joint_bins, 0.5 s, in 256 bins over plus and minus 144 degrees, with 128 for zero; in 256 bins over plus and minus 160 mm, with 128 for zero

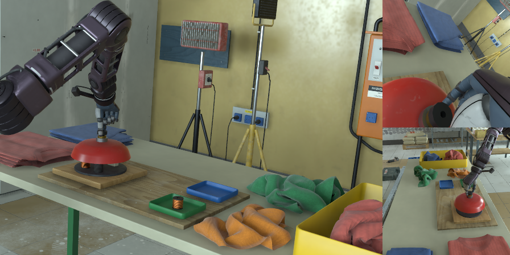R joints 133 16 -147 104 93 -19 54, 535 -27 155, 0 -1 -100, 86 50 -1, 22, tips 13 15 105, 13 63 106, 6 36 61, -9 34 53, -19 34 48. Torso joints 568. Base. Camera -644 -1062 505, 84 51 -20, 53 -84 7

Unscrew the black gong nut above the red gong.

119 125 145 124 121 85 173 71 128 128 128 128 128 128 128 128 128 128 128 129 129 128 128 128 128 128 128
